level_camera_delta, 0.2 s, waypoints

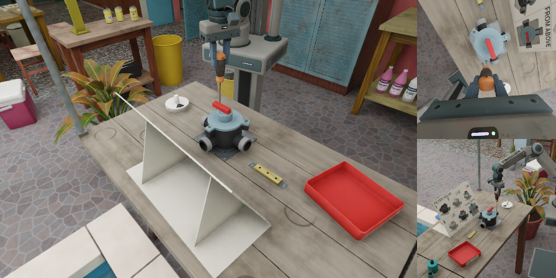R 25 319 752, -1 100 1, -90 0 -44, 30. Camera 581, -2 65 76, 100 3 0

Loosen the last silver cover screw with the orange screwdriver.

R500503499500435499490
